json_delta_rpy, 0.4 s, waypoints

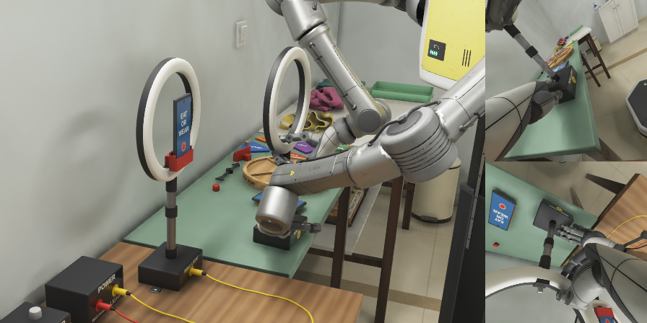R 463 -137 1034, 69 -72 0, 25 25 -93, 21, tips 15 30 134, 24 67 135, 6 67 135, -11 63 131. L 495 -56 792, -5 -16 -99, 34 92 -16, 39, tips 31 -105 101, 29 -154 105, 5 -167 109, -19 -156 106. Base. Camera 1034 1139 1490, -33 -88 -33, -94 34 4

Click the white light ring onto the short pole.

{"right": {"position": {"x": -0.5, "y": -0.2, "z": -10.7}, "rotation": {"roll": 0.1, "pitch": 0.5, "yaw": 0.0}, "grip": 0.06, "thumb": {"thumb_x": 1.1, "thumb_y": 35.6, "thumb_z": -13.9}, "index": {"index_x": -1.1, "index_y": -15.3, "index_z": -5.8}, "middle": {"middle_x": 1.0, "middle_y": -6.5, "middle_z": -2.8}, "ring": {"ring_x": 0.1, "ring_y": -3.4, "ring_z": -1.1}}, "left": {"position": {"x": 1.1, "y": 3.3, "z": -7.5}, "rotation": {"roll": 2.8, "pitch": -0.5, "yaw": 0.0}, "grip": 0.24, "thumb": {"thumb_x": 0.2, "thumb_y": 0.0, "thumb_z": 0.2}, "index": {"index_x": 0.2, "index_y": 1.8, "index_z": 2.0}, "middle": {"middle_x": -0.1, "middle_y": 16.8, "middle_z": 15.8}, "ring": {"ring_x": 0.9, "ring_y": 1.9, "ring_z": 2.0}}, "base": {"forward": 0.0, "left": -0.2, "turn_left": 0.0}}
